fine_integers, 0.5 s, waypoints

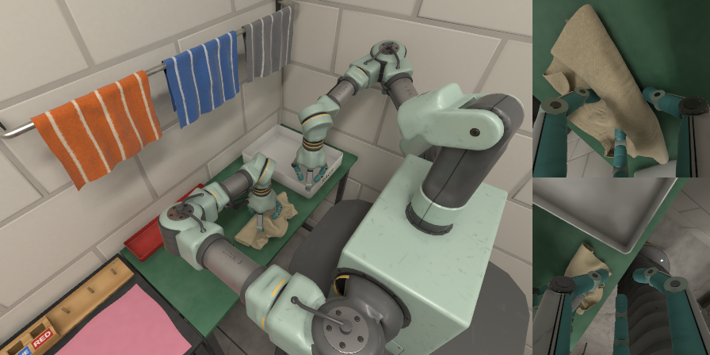R 357 -214 944, 0 0 -100, -100 0 0, 39, tips 0 -28 146, 23 14 147, -24 14 146. L 430 -62 837, 0 0 -100, 100 0 0, 62, tips 0 41 146, 32 -20 145, -33 -20 146. Base. Camera 49 362 1625, 45 -53 -72, -78 -62 -3
35707,-21360,94418,22201,-22203,-15,3905,0,-2800,14646,2347,1353,14662,-2375,1381,14636,43023,-6173,83652,22223,22190,39,6230,0,4097,14562,3243,-1986,14528,-3264,-2032,14553,0,0,0

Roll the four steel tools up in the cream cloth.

35733,-21366,94409,22202,-22203,-18,3959,0,-2827,14635,2383,1361,14673,-2409,1394,14647,43592,-6138,83657,22197,22197,49,369,0,1578,13869,484,-319,13478,-506,-322,13500,3,-2,2
